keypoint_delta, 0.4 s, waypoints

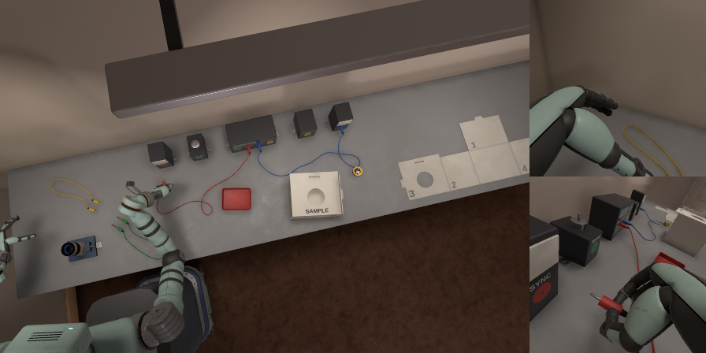R -423 1425 240, -8 90 43, 98 0 18, 2, tips 16 28 90, 16 46 91, 5 39 51. L -910 1295 57, 52 62 59, 75 0 -66, 81, tips 13 10 103, 18 -89 104, 3 -89 105. Base. Camera 1510, 0 98 19, 100 0 0

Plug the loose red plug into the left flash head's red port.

R497513519505502495496502494t501512494i503488492m500499501 L500500500
